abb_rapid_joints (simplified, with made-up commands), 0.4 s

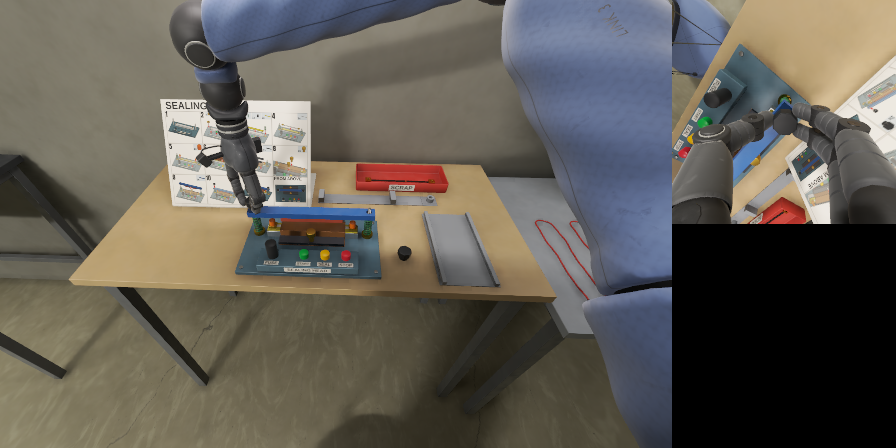R joints 115 5 -107 96 -72 23 151, 705 160 122, 0 0 -100, 86 50 0, 23, tips 0 -24 176, 15 20 177, -15 22 177. Torso joints 602. Base. Head -4 43. Camera 139 -7 572, 72 -5 -69, -7 -100 0
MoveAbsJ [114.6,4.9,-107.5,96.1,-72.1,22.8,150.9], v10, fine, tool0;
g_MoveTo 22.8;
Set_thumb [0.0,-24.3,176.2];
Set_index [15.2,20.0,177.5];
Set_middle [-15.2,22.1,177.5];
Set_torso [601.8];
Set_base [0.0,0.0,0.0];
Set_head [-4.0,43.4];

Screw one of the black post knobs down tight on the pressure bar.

MoveAbsJ [116.5,4.5,-110.0,96.7,-69.1,23.9,130.0], v30, fine, tool0;
g_MoveTo 29.5;
Set_thumb [0.0,-28.2,176.3];
Set_index [15.2,24.1,177.6];
Set_middle [-15.2,26.1,177.6];
Set_base [0.0,0.1,0.0];
